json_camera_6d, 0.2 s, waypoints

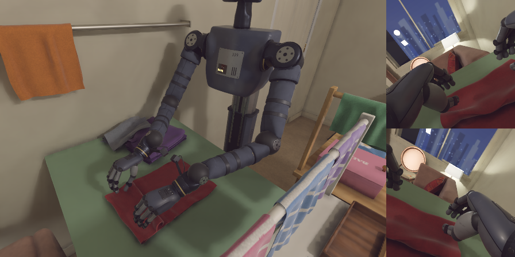R -264 221 739, -24 97 5, -66 -12 -74, 21, tips 15 29 124, 21 65 126, 4 65 125, -12 64 122, -28 68 109. L -160 280 648, -51 79 33, 66 13 74, 23, tips 15 -28 124, 21 -66 126, 4 -66 125, -13 -66 122, -28 -68 109. Base. Camera 1441, 3 -85 -53
{"right": {"position": [-0.264, 0.221, 0.739], "rotation": [0.713, 0.214, -0.667, -0.657, -0.125, -0.743], "gripper": 0.021, "thumb": [0.015, 0.029, 0.124], "index": [0.021, 0.065, 0.126], "middle": [0.004, 0.065, 0.125], "ring": [-0.012, 0.064, 0.122], "little": [-0.028, 0.068, 0.109]}, "left": {"position": [-0.160, 0.280, 0.648], "rotation": [-0.545, -0.595, 0.590, 0.662, 0.127, 0.739], "gripper": 0.023, "thumb": [0.015, -0.028, 0.124], "index": [0.021, -0.066, 0.126], "middle": [0.004, -0.066, 0.125], "ring": [-0.013, -0.066, 0.122], "little": [-0.028, -0.068, 0.109]}, "base": [0.000, 0.000, 0.000]}

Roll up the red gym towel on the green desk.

{"right": {"position": [-0.264, 0.217, 0.735], "rotation": [0.717, 0.201, -0.667, -0.677, -0.027, -0.735], "gripper": 0.032, "thumb": [0.015, 0.022, 0.124], "index": [0.021, 0.072, 0.126], "middle": [0.004, 0.072, 0.125], "ring": [-0.012, 0.072, 0.122], "little": [-0.028, 0.075, 0.109]}, "left": {"position": [-0.161, 0.277, 0.645], "rotation": [-0.535, -0.614, 0.581, 0.707, 0.050, 0.705], "gripper": 0.032, "thumb": [0.015, -0.022, 0.124], "index": [0.021, -0.072, 0.126], "middle": [0.004, -0.072, 0.125], "ring": [-0.013, -0.072, 0.122], "little": [-0.027, -0.074, 0.109]}, "base": [0.000, 0.000, 0.000]}
